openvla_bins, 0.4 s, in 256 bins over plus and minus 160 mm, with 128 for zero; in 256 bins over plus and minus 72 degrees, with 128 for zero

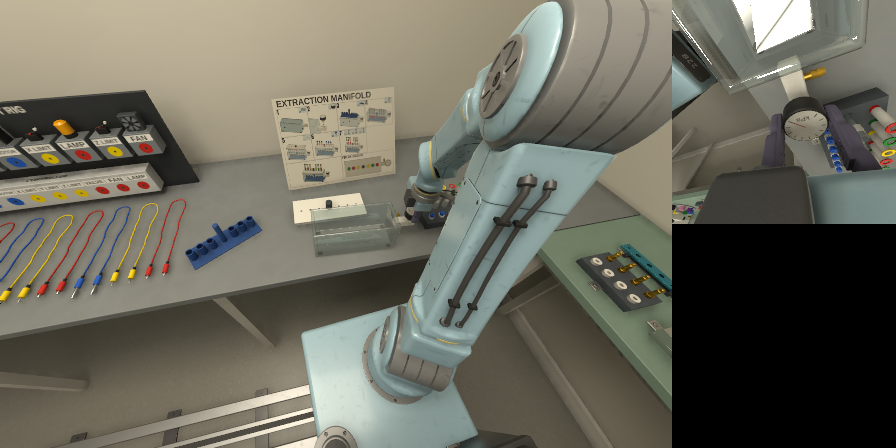R 220 -18 652, 0 62 79, 0 -79 62, 41. Base. Head -15 52. Camera 608, 0 -62 -79

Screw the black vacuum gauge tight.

118 125 131 128 175 188 130 128 128 128 128 128
